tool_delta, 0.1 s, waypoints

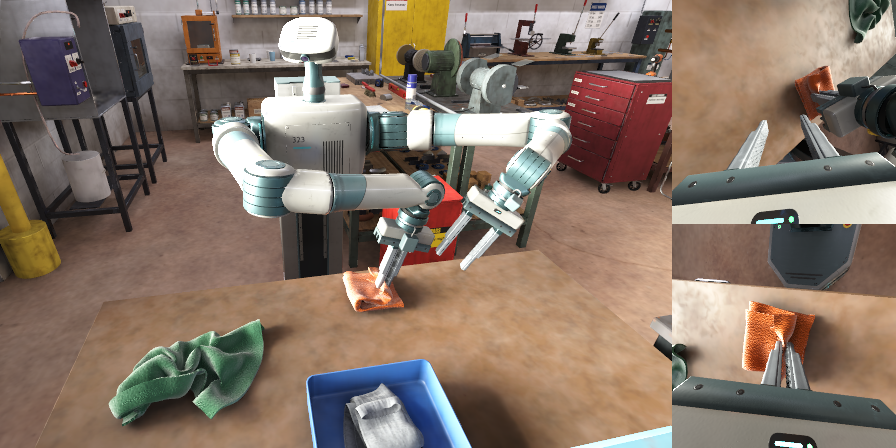R 117 605 791, -30 95 -5, 94 30 16, 8. L 280 529 793, -50 87 -1, -86 -49 15, 60. Base. Camera 1499, 0 49 87, 100 0 0

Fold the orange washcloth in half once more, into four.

R500505496500500500497 L506497499493503491500 B500500500
